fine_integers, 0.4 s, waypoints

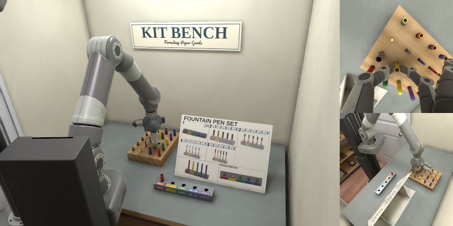R 587 -139 86, 7 2 -100, 96 25 7, 10, tips 0 -17 175, 30 121 161, 0 17 177, -30 121 161. Base. Camera -603 -364 875, 89 10 -45, 8 -100 -6
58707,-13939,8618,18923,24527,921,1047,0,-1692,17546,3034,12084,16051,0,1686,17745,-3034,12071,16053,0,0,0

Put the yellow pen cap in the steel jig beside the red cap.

58628,-13923,12487,18505,24855,944,0,0,-792,17246,3034,10660,17033,0,302,17208,-3034,10834,16996,-5,-1,-2
